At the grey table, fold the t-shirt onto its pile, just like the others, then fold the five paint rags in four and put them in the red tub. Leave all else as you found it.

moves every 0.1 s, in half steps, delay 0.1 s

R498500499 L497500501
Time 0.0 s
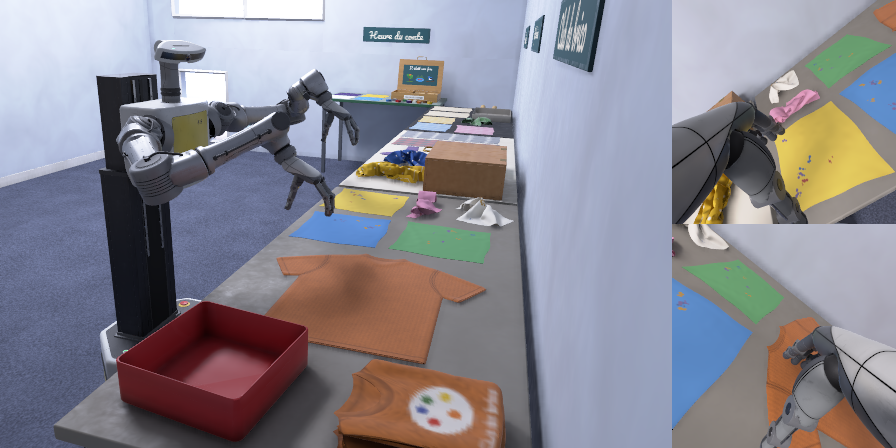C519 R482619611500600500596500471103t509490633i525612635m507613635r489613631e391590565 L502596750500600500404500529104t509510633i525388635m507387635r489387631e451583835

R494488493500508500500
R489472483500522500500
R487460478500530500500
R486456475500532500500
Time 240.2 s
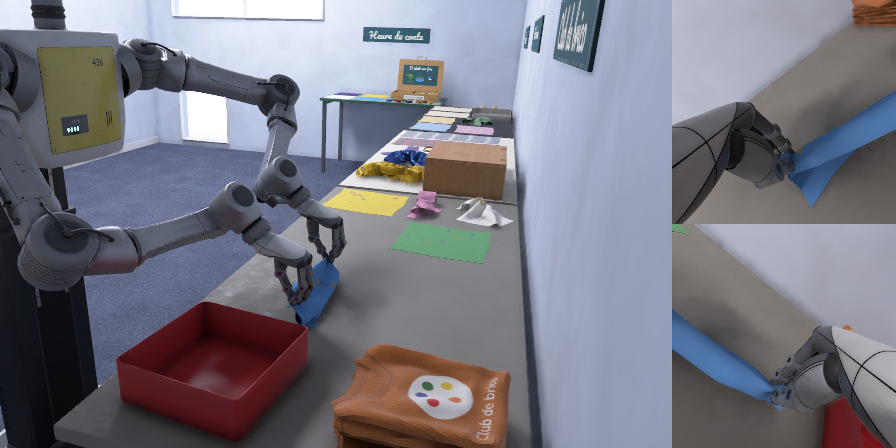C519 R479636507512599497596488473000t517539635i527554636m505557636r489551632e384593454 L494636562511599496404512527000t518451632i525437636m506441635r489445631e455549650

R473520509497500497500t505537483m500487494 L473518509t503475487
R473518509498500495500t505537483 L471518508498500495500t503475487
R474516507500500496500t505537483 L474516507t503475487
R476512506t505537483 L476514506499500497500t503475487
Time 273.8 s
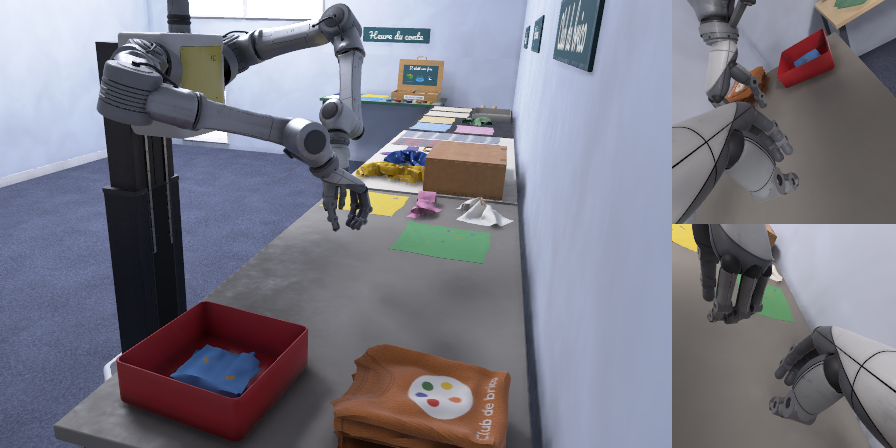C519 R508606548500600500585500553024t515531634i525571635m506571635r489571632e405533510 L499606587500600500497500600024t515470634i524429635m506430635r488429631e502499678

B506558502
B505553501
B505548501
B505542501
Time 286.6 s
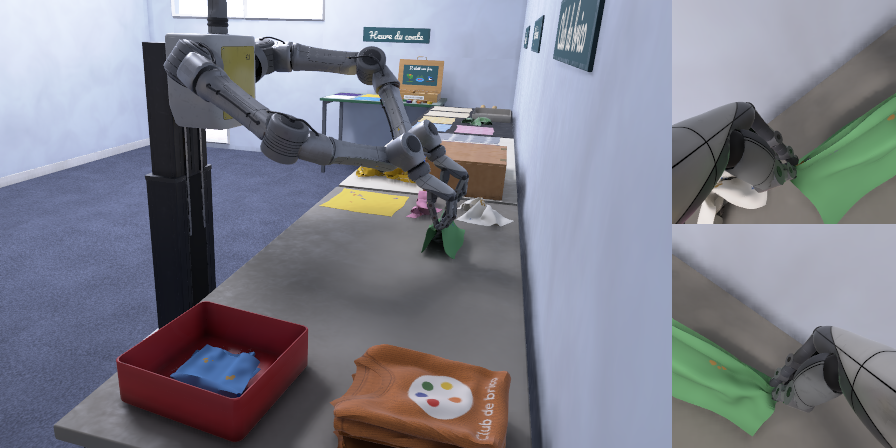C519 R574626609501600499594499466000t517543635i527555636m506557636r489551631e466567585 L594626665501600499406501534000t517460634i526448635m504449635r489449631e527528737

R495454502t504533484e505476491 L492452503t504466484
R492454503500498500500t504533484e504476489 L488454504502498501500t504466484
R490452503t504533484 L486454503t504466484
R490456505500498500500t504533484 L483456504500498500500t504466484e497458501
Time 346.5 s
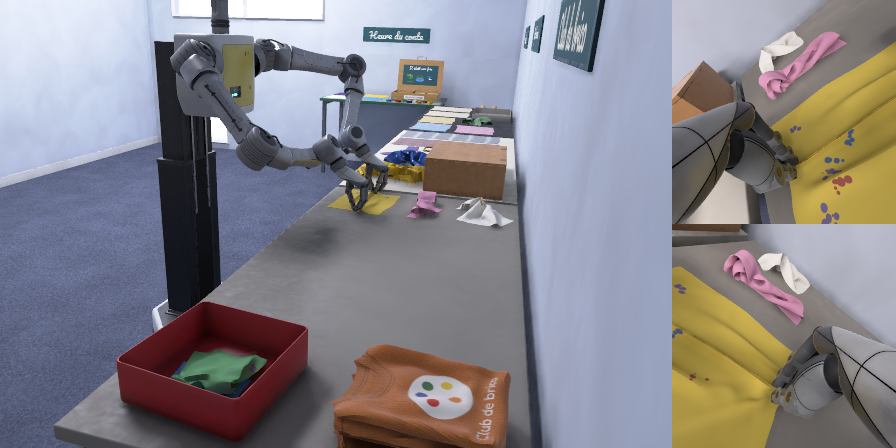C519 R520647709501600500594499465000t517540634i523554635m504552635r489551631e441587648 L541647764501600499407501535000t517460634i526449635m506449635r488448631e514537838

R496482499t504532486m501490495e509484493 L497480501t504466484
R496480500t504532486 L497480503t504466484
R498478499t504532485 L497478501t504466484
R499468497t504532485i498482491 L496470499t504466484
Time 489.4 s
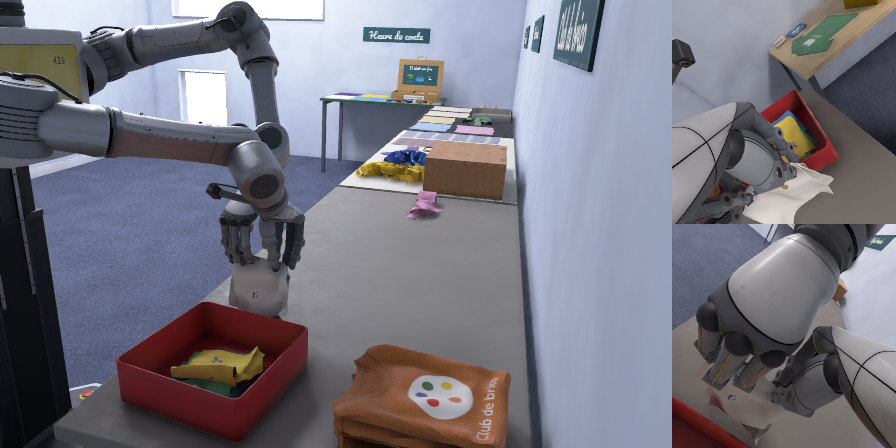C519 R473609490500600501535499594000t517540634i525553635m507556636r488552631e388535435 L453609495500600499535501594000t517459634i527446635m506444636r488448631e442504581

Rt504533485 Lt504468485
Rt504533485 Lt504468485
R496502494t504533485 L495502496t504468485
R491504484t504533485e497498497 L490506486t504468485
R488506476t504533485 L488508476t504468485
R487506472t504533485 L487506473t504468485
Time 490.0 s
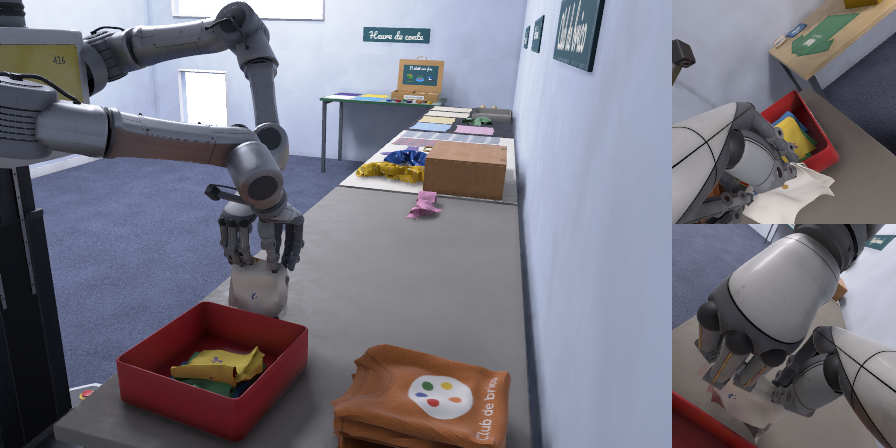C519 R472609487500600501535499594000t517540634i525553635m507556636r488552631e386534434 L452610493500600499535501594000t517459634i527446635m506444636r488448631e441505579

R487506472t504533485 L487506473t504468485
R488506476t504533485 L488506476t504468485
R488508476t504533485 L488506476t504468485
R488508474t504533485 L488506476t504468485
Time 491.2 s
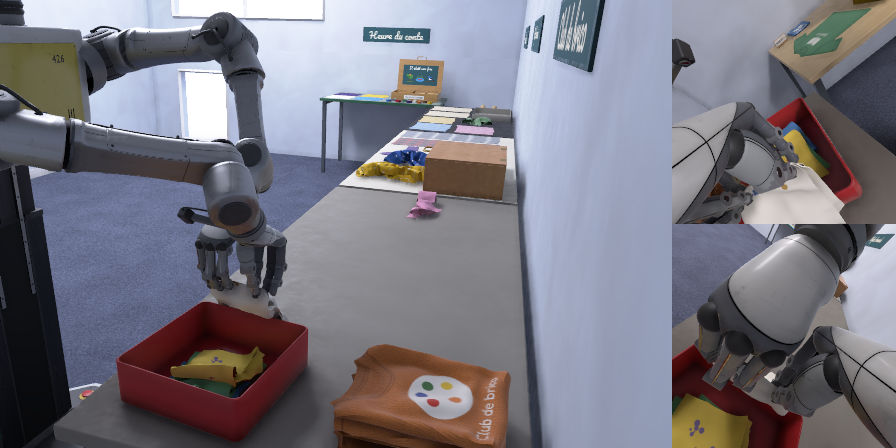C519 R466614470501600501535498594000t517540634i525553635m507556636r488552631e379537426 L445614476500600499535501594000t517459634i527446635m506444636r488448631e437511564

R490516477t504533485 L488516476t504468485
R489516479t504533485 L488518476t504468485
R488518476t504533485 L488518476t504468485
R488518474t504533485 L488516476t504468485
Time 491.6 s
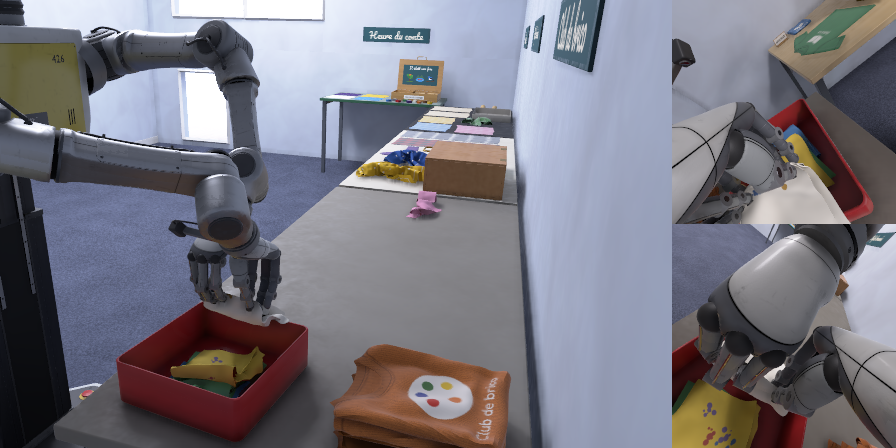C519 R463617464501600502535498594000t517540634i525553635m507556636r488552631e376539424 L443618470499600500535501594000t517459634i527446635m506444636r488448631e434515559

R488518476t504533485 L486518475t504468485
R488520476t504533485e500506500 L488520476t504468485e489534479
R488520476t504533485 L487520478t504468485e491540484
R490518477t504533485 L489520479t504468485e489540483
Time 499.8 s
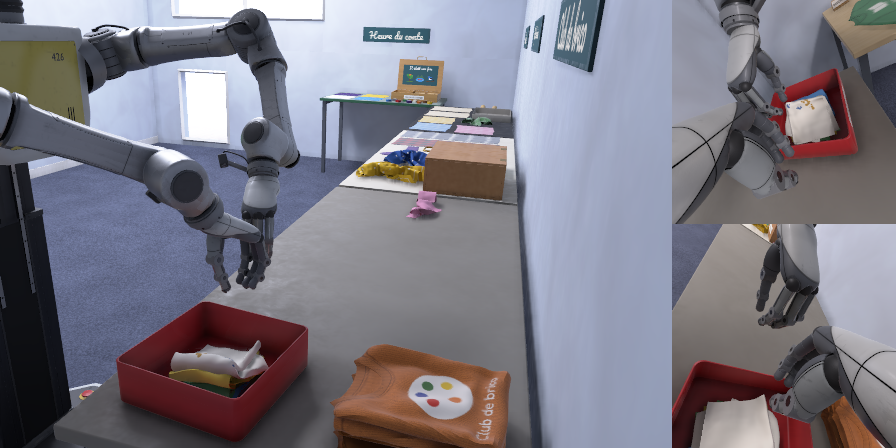C519 R455609468499600499573501568019t516533634i525569635m506569635r488570631e366522415 L461608502500600498489502599019t516467635i525432635m506432635r488430632e446507597

R469522576499536502500 L553522563493466495500
R470522574499536502500 L551522562493466495500
R470522572499536502500 L554522561493466495500
R472520575499536502500e523560524 L553522563493466497500
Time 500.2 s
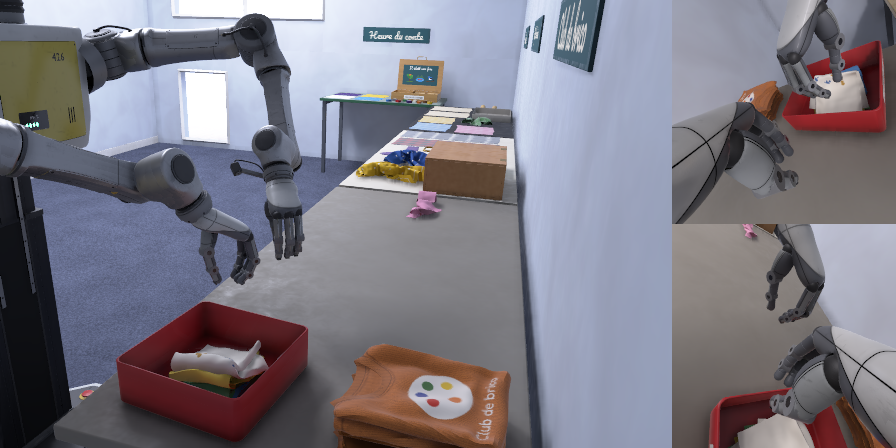C519 R447614486495600499590505544020t516532634i525569635m506569635r488570631e367538417 L474613517505600493461508592019t516467635i525431635m506432635r488430632e446511610

R472520573499536504500 L553522563493464497500
R470520572499536504500 L551522562493464495500
R470520572497536503500 L552520560493466495500e499514525
R469522572497536503500 L552522560493466495500e498520527
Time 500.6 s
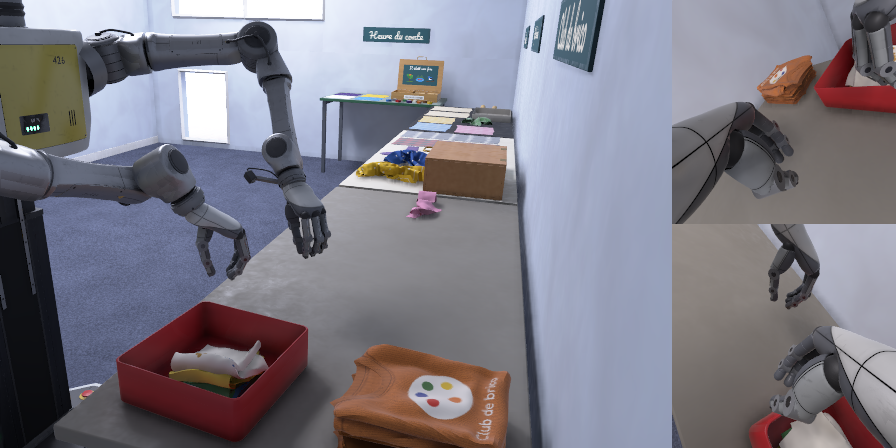C519 R442617500493600500597507521020t516532634i525569635m506569635r488570631e371547422 L485618529508599490442513580019t516467635i525431635m506432635r488430632e446514617

R478518554499526504500 L539518545495474496500e499520521
R489510524499512502500 L516508521e500510506
L501502503e501496492
Le501496492
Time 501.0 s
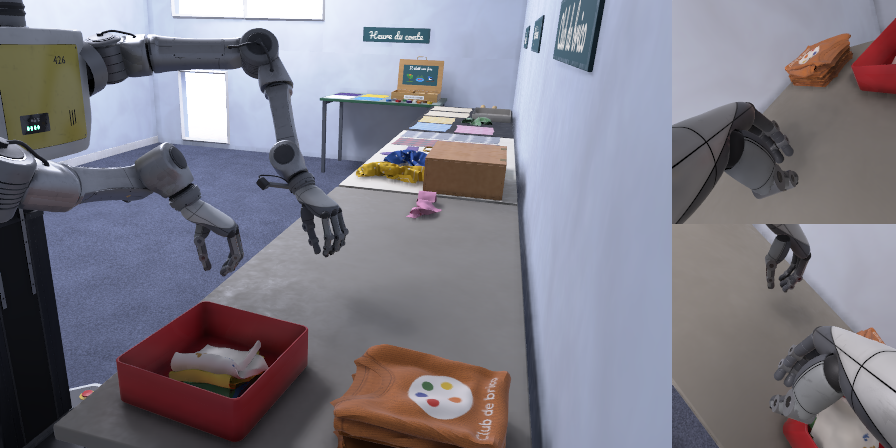C519 R438620510491600500600509502020t516532634i525569635m506569635r488570631e377555430 L493621538512599488429517568019t516467635i525431635m506432635r488430632e446518622

R496502499
hold
L498500499
R497502497 L497500497
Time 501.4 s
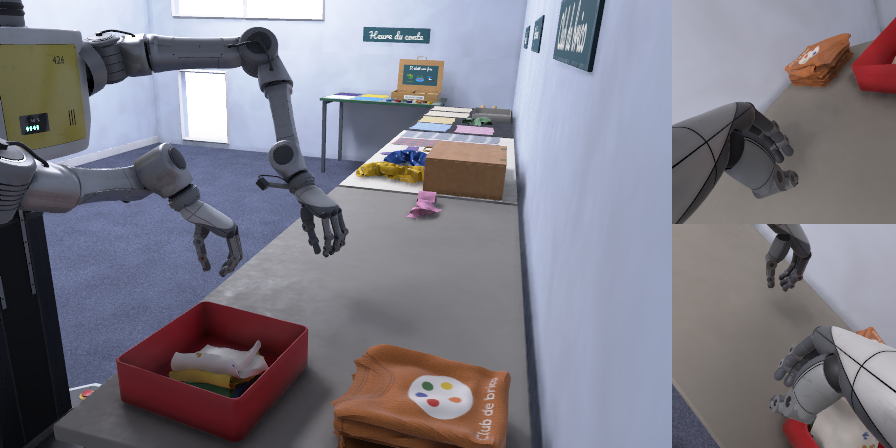C519 R438621510491600500600509502020t516532634i525569635m506569635r488570631e377555430 L493621538513599488429517568019t516467635i525431635m506432635r488430632e446517622

L496500494
hold
hold
hold
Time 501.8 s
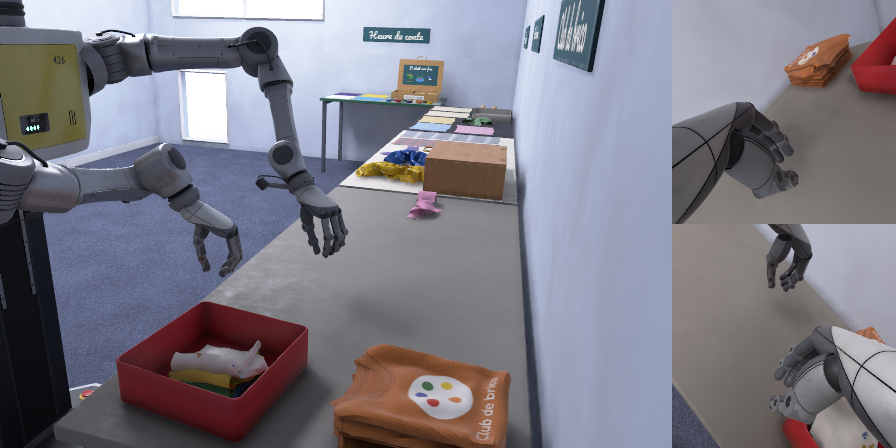C519 R438621510491600500600509502020t516532634i525569635m506569635r488570631e377555430 L493621537513599488429517568019t516467635i525431635m506432635r488430632e446517621

hold
B501503500
B503508501
R499502502 B505513502
B507519502
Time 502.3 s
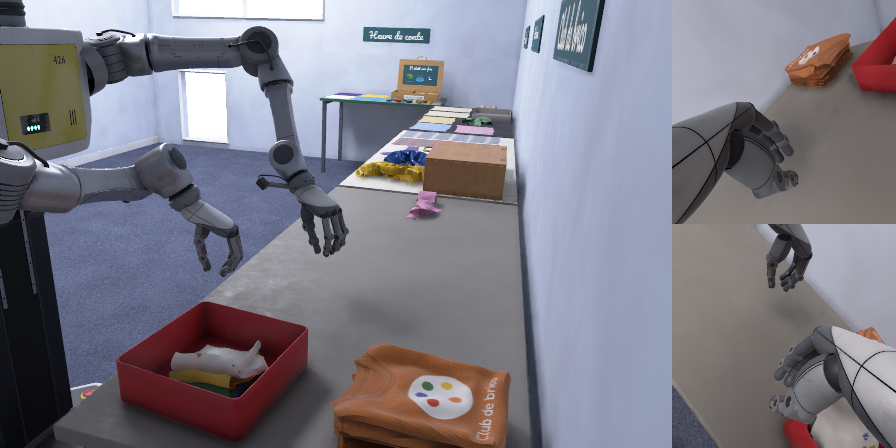C519 R439621511492600500600508503020t516532634i525569635m506569635r488570631e379555432 L494620539513599488429517568019t516467635i525431635m506432635r488430632e448517624

B509526503
B511532504
B513536505
B514541505
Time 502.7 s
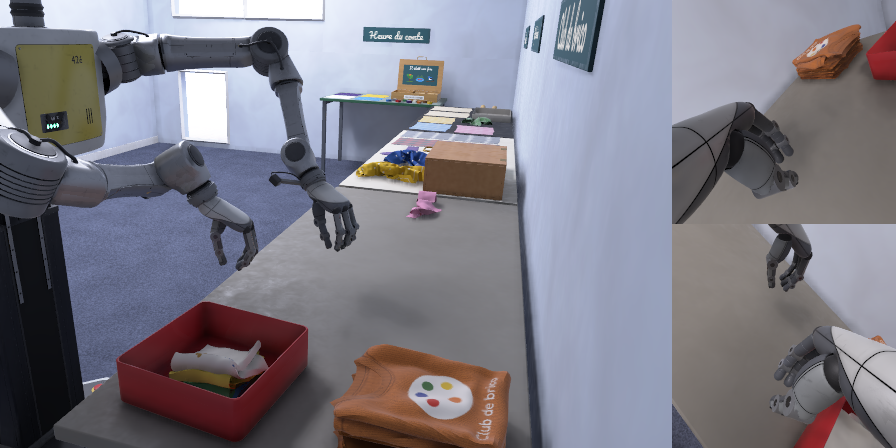C519 R447621523491600500600509504020t516532634i525569635m506569635r488570631e389555444 L502621551513599489428517567019t516467635i525431635m506432635r488430632e455517636

B516546505
B518551506
B519555507
B520559508
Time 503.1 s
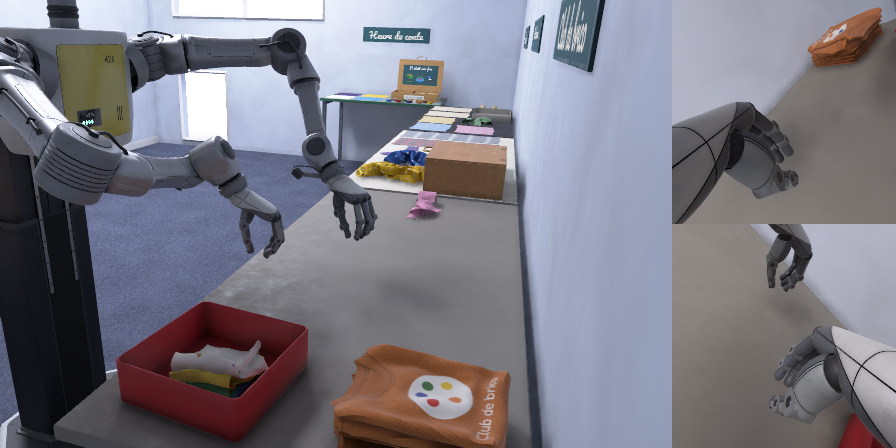C519 R459621539491600500600509505020t516532634i525569635m506569635r488570631e400555458 L513621568513599489427517566019t516467635i525431635m506432635r488430632e464517651

L499502504 B522562508
B523564508
B523566508
B523568508
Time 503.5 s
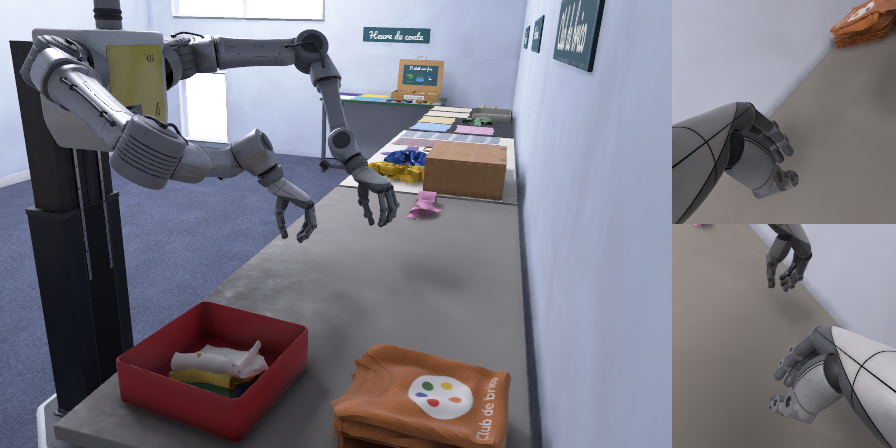C519 R479621568491600500599509508020t516532634i525569635m506569635r488570631e425555489 L533621599513599489425517564019t516467635i525431635m506432635r488430632e483517683

B524570508
B524571509
B524570509
B524570509
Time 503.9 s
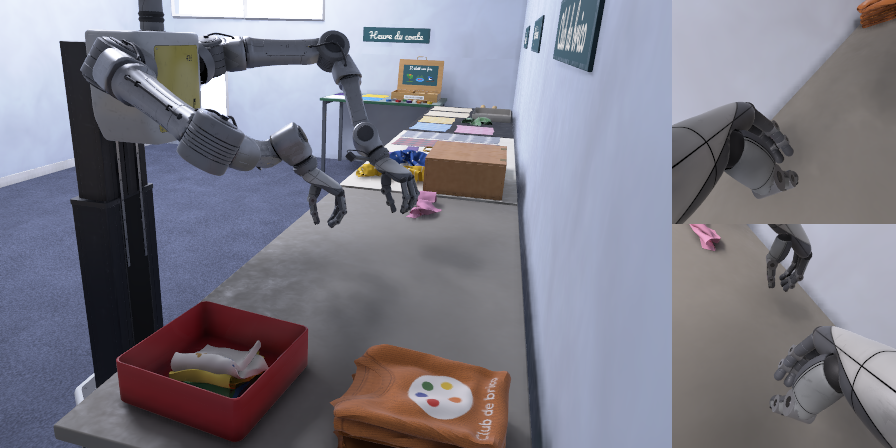C519 R498621598491600499599509510020t516532634i525569635m506569635r488570631e446555517 L551621630513599489424517562019t516467635i525431635m506432635r488430632e499517713

B524569508
B524567508
B523565508
B522563508
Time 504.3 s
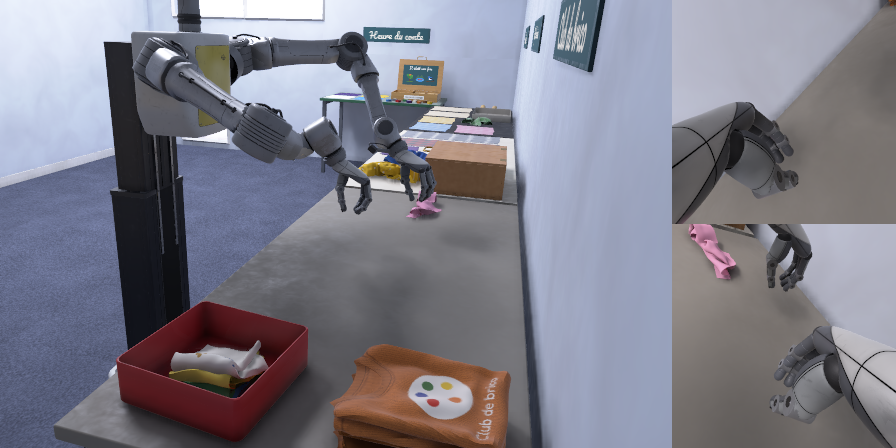C519 R516621627491600499599509513020t516532634i525569635m506569635r488570631e466555545 L568621660514598489422517560019t516467635i525431635m506432635r488430632e514517742

B521560508
B520557507
B518553506
B517548506
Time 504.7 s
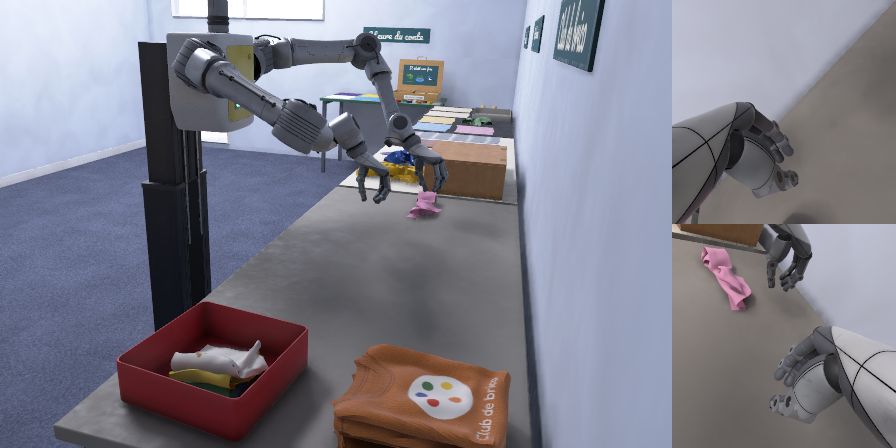C519 R531621653491600499598509515020t516532634i525569635m506569635r488570631e482555569 L582621687514598490421517559019t516467635i525431635m506432635r488430632e526517767

B515543506
B514539505
B512534504
B510528503
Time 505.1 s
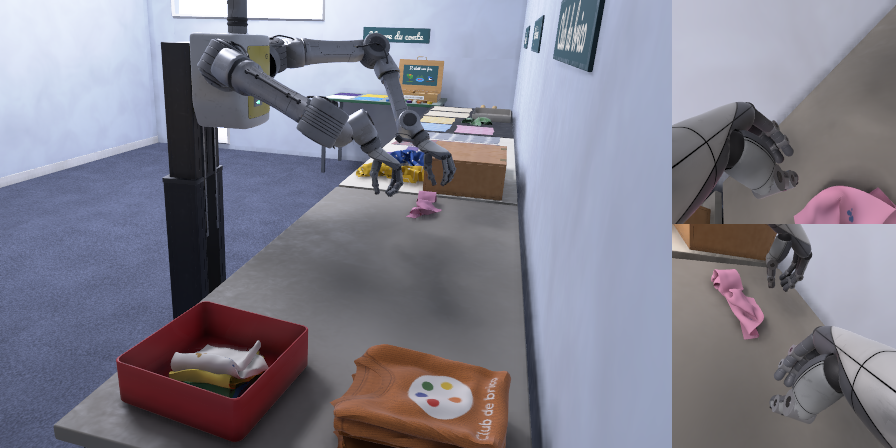C519 R541621672491600499598509516020t516532634i525569635m506569635r488570631e493555585 L592621707514598490420517557019t516467635i525431635m506432635r488430632e534517785

B508522503
B506517502
B503511501
hold
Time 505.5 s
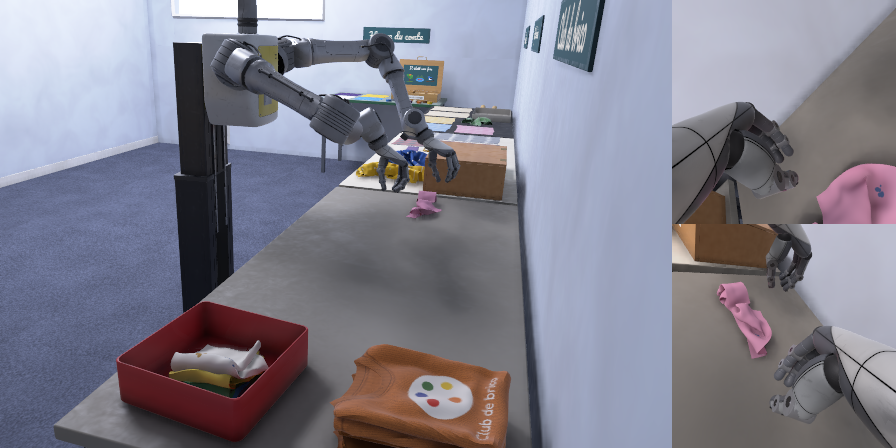C519 R546621681491600499598509517020t516532634i525569635m506569635r488570631e497555593 L596621716514599490420517557019t516467635i525431635m506432635r488430632e538517792

hold
hold
hold
hold
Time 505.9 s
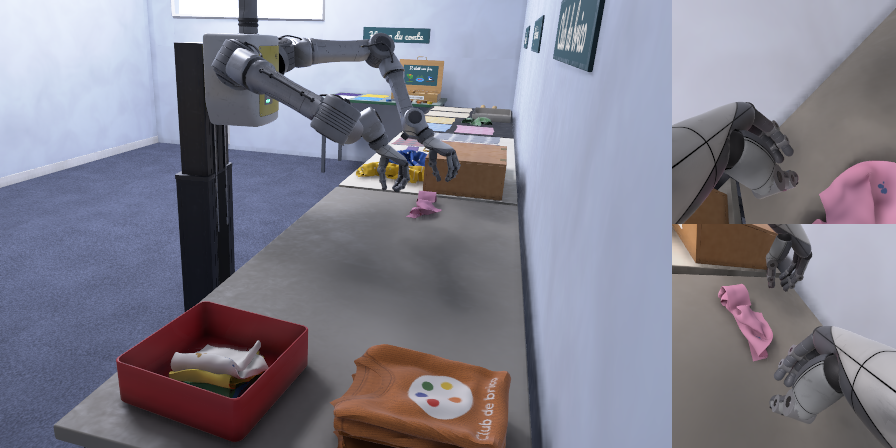C519 R546621681491600499598509517020t516532634i525569635m506569635r488570631e497555593 L596621716514599490420517557019t516467635i525431635m506432635r488430632e537517793

hold
hold
hold
L499526491
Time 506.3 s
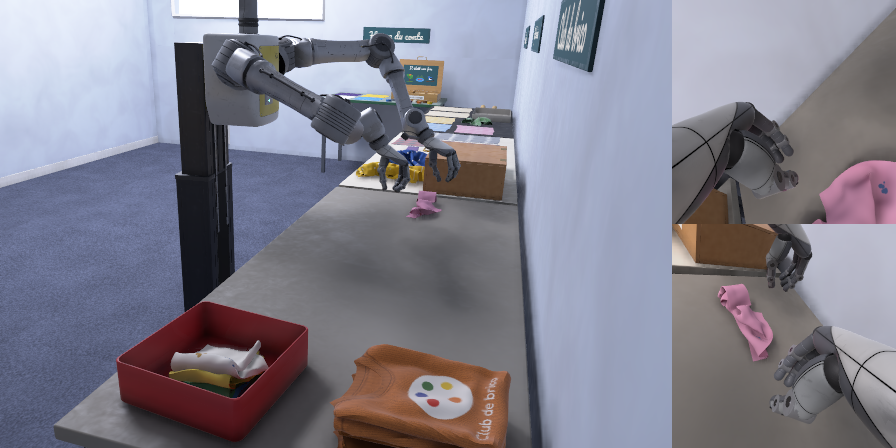C519 R546621682491600499598509517020t516532634i525569635m506569635r488570631e497555593 L596621717514599490420517557019t516467635i525431635m506432635r488430632e537517793

L502552484
L503566482
L503562482
L500552489
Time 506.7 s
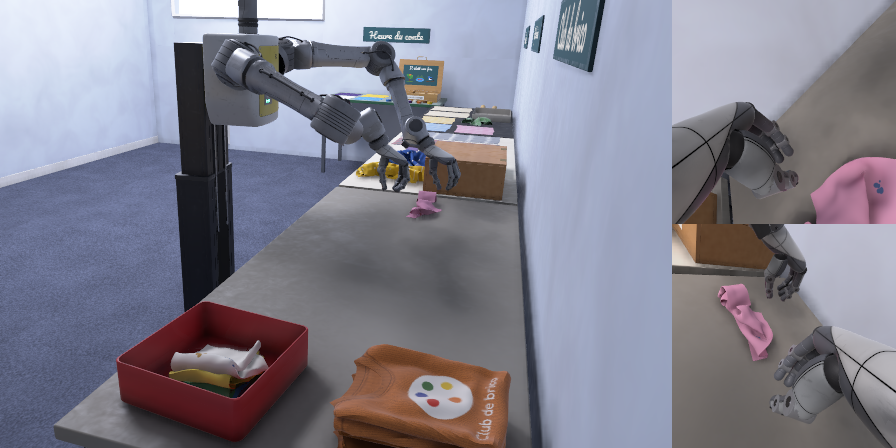C519 R546621681491600499598509517020t516532634i525569635m506569635r488570631e497555593 L597631714514599490420517557019t516467635i525431635m506432635r488430632e539529789

L497542497e499544491
L496538499e499540491
L496536499e495536496
L497528501e497530497
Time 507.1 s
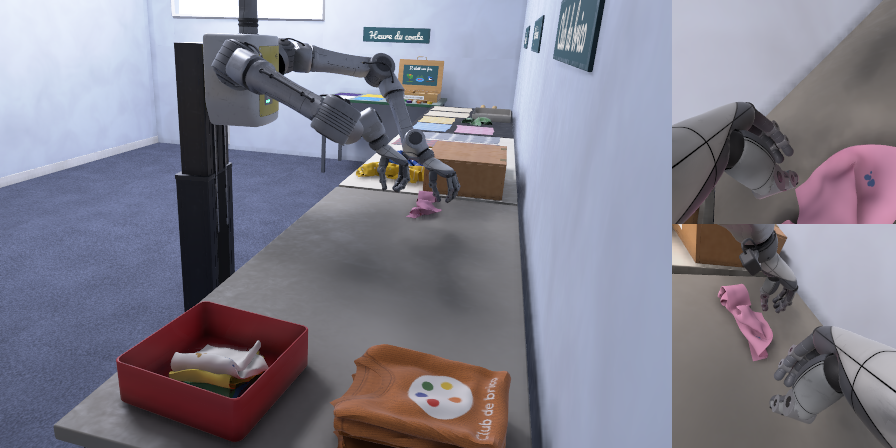C519 R546621681491600499598509517020t516532634i525569635m506569635r488570631e497555593 L597641712514599490420517557019t516467635i525431635m506432635r488430632e538538788

L497520501e496520499
L498518499e497518497
L498516499e497516497
L498516499e497518497
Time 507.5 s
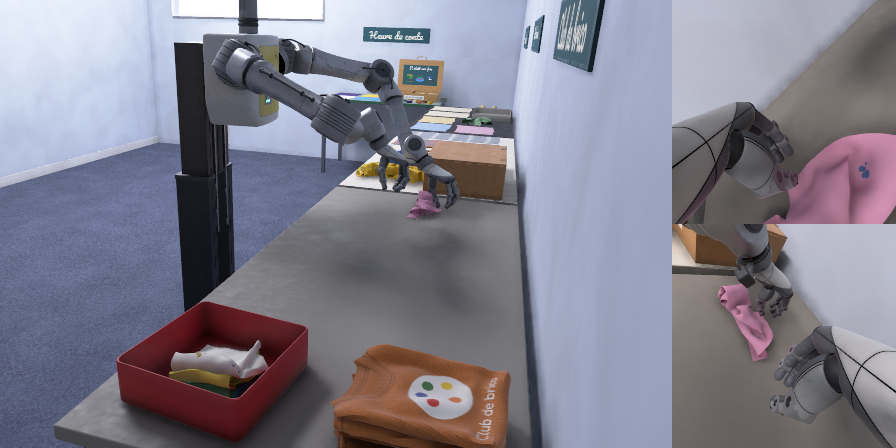C519 R546621681491600499598509517020t516532634i525569635m506569635r488570631e497555593 L597645713514599490420517557019t516467635i525431635m506432635r488430632e537542788

L497514501e500516496
L497510501e499510497
Lt500501500e499508497
L500508500
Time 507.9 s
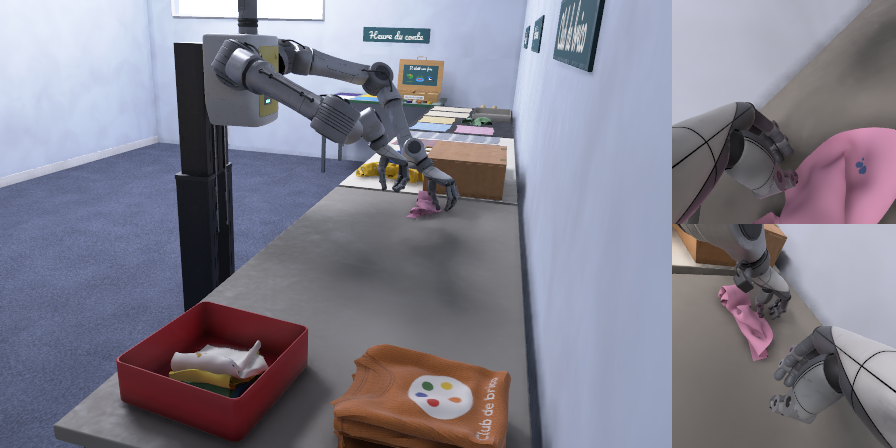C519 R546621681492600499598509517020t516532634i525569635m506569635r488570631e497555593 L597647713514599490420517557018t516466634i525431635m506432635r488430632e537543788

Lt500502500
Lt500503500
hold
L505506493498502499500t499504501
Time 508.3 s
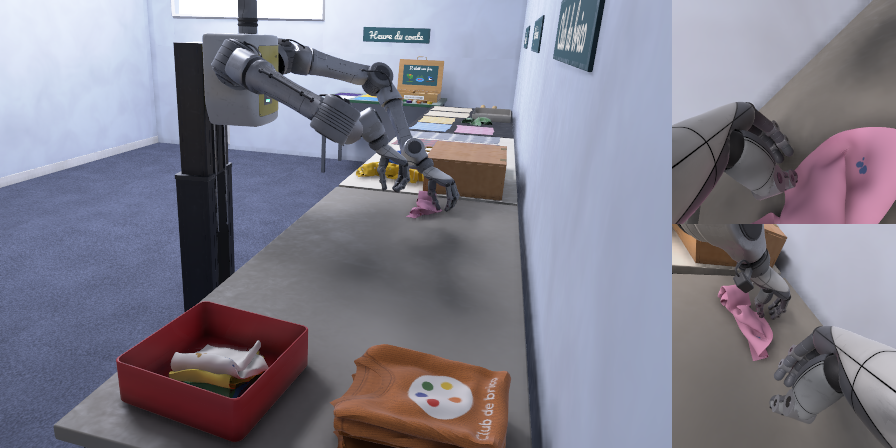C519 R546621681491600499598509517020t516532634i525569635m506569635r488570631e497555593 L597647713514599490419517557018t516466633i525431635m506432635r488430632e537544787

L514506486499504497500
L518506481
L518508481500504500500
L516508480498504499500
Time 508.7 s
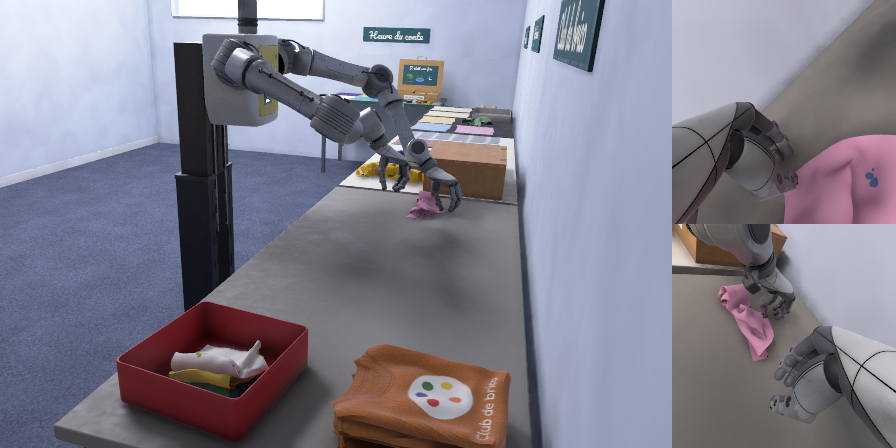C519 R546621681492600499598509517020t516532634i525569635m506569635r488570631e497555593 L601647709514598490421517559020t516468634i525431635m506432635r488430632e537546785

L516508480499504497500
L516508480
L518508481499504497500
L518508481t500501501
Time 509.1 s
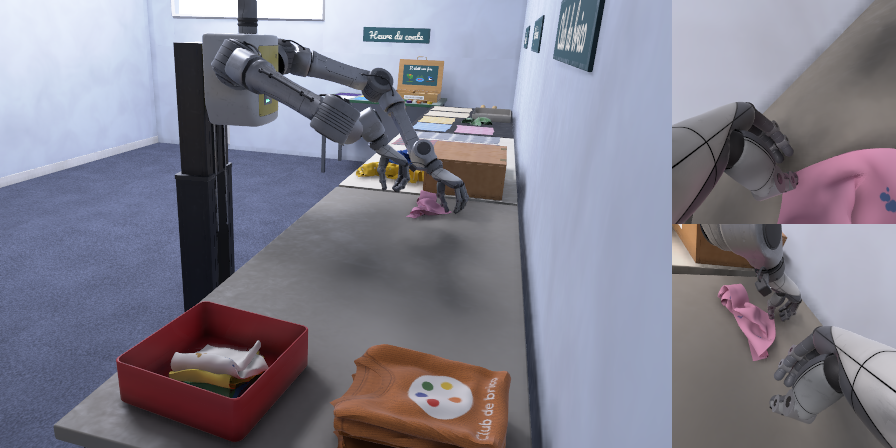C519 R546621681492600499598509517020t516532634i525569635m506569635r488570631e497555593 L605647706514598489422518560020t515468634i525431635m506432635r488430632e537548782

L516508480498504499500
L516508480
L516508480499504497500
L516508480
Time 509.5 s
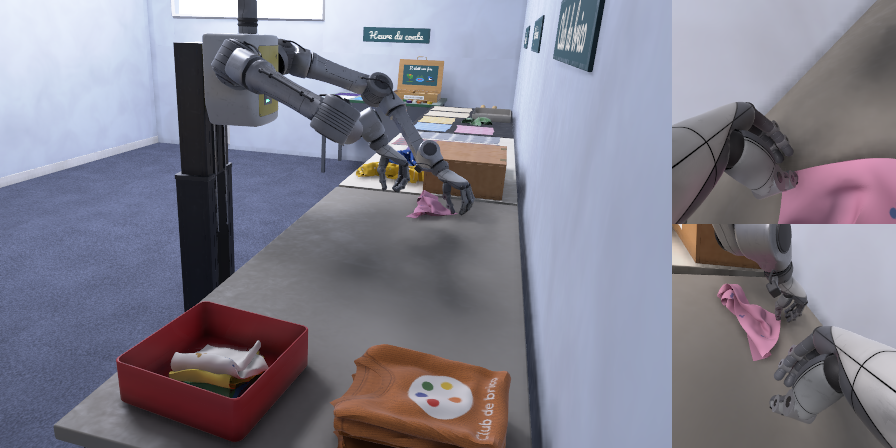C519 R546621681492600499598509517020t516532634i525569635m506569635r488570631e497555593 L609647702514598488424518562019t516467634i525431635m506432635r488430632e537552779

L517508483499504497500
L516508480
L515508482499502497500
L516508480499504497500
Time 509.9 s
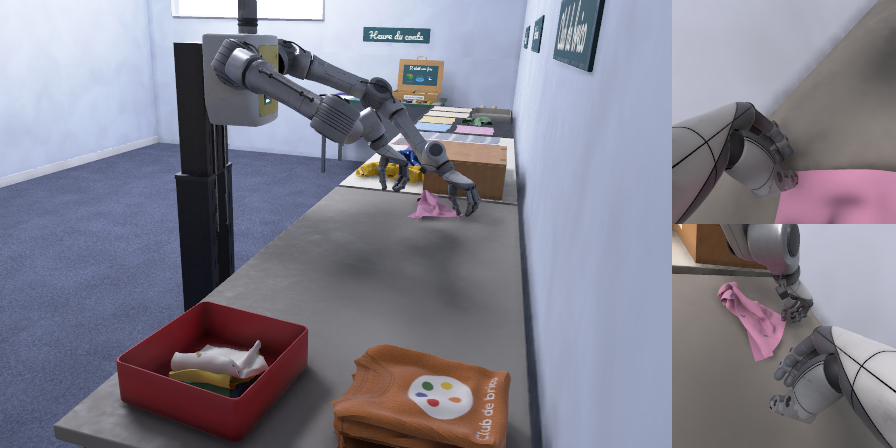C519 R546621681492600499598509517020t516532634i525569635m506569635r488570631e497555593 L614646697515598488426519564019t516467634i525431635m506432635r488430632e536558773

L518508481
L516508480498504499500
L513508482
L506508489499502497500
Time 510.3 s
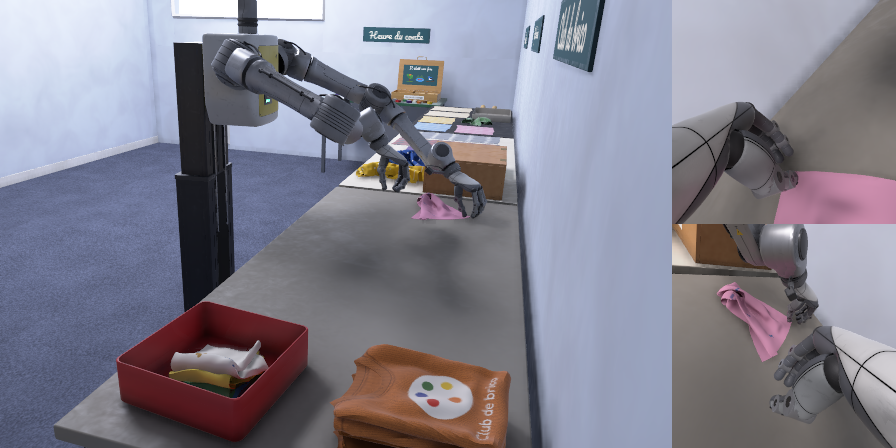C519 R546621681492600499598509517020t516532634i525569635m506569635r488570631e497555593 L618646694514598487427520566019t516467634i525431635m506432635r488430632e534563767

L500508496t500503500
L498508499
hold
hold
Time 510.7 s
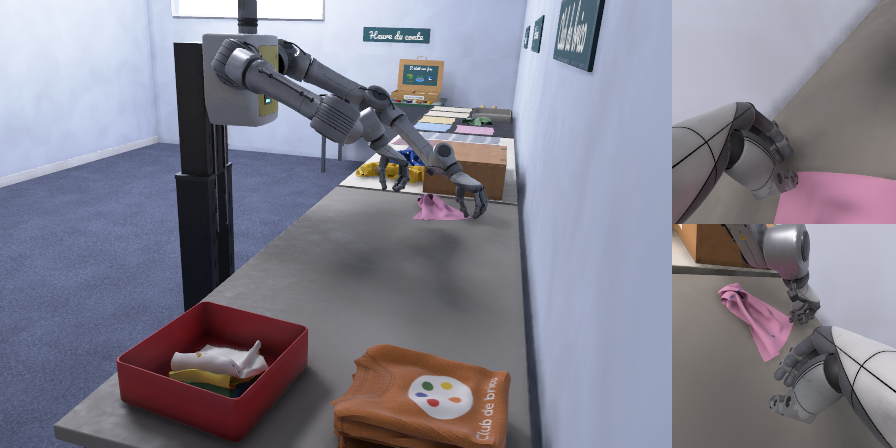C519 R546621681491600499598509517020t516532634i525569635m506569635r488570631e497555593 L618647693515598486428520566020t516468634i525431635m506432635r488430632e534564766

R517516506497500501500
R534530513494500504500 Lt500502501
R540534517492500505500
R539534517492500503500
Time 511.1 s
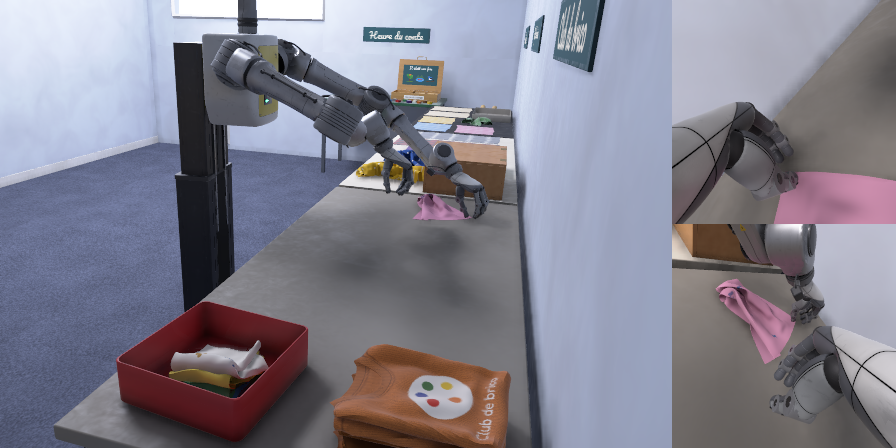C519 R550625683489599496598511517020t516532634i525569635m506569635r488570631e500556597 L618646693515598486428520566020t516468634i525431635m506432635r488430632e534564766

R539534515492500503500
R539534515492498503500
R539534515492498503500
R537534514493500502500
